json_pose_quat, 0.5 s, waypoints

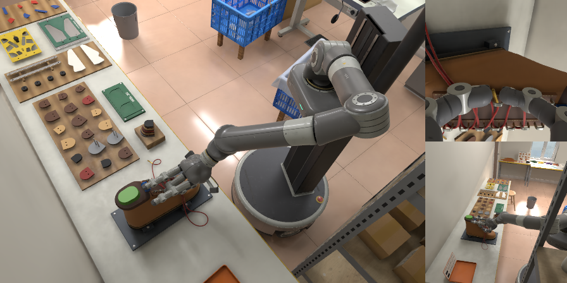R 694 308 149, 70 21 -69, 62 32 72, 8, tips 0 -17 158, 30 125 157, 0 14 160, -30 122 160. Base. Camera 701 771 1128, -16 -55 -82, -98 21 5
{"arm": {"position": [0.694, 0.308, 0.149], "rotation": [0.256, 0.501, 0.769, 0.302], "gripper": 0.008, "thumb": [0.000, -0.017, 0.158], "index": [0.030, 0.125, 0.157], "middle": [0.000, 0.014, 0.160], "ring": [-0.030, 0.122, 0.160]}, "base": [0.000, 0.000, 0.000]}

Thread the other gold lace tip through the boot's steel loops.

{"arm": {"rotation": [0.256, 0.501, 0.769, 0.303], "gripper": 0.000, "thumb": [0.000, -0.011, 0.158], "index": [0.030, 0.124, 0.157], "middle": [0.000, 0.007, 0.160], "ring": [-0.030, 0.125, 0.157]}}
